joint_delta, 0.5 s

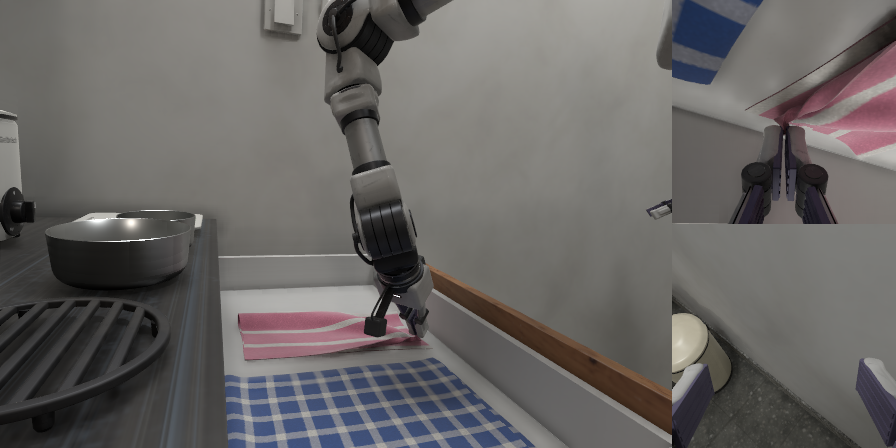R joints 90 48 65 75 -58 30, 565 -526 867, 61 54 -58, 65 -76 -1, 96. L joints 71 37 102 -67 53 -36, 293 349 706, 34 -48 -81, 82 57 0, 1. Torso joints 786. Camera -279 680 974, 94 -29 -16, -29 -96 6

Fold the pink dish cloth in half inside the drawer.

L500500500500500500499
